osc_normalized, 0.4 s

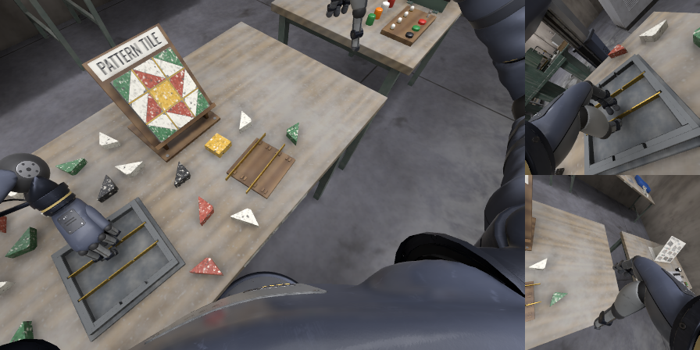R 556 -293 324, 0 0 -100, 100 0 0, 96, tips 15 -12 123, 21 106 124, 4 106 125, -13 107 122, -28 104 102. L 321 307 34, -6 -6 -100, 87 49 -8, 14, tips 16 -31 124, 24 -60 126, 7 -60 125, -10 -41 66, -21 -39 60. Base. Camera 114 -15 610, 47 -12 -88, -24 -97 0

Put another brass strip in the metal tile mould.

[0.000, 0.000, 0.000, 0.000, 0.000, 0.000, -1.00, 0.000, 0.000, 0.000, 0.000, 0.000, 0.000, 0.000, 0.000, 0.000, 0.000, 0.000, 0.000, 0.000, 0.000, 0.000, 0.062, 0.000, 0.164, 0.016, -0.019, 0.296, 0.76, -0.001, -0.009, 0.000, 0.000, 0.000, 0.000, 0.000, 0.000, 0.000, 0.000, 0.006, 0.004, 0.000, 0.000, 0.000, 0.000, 0.000, 0.000]
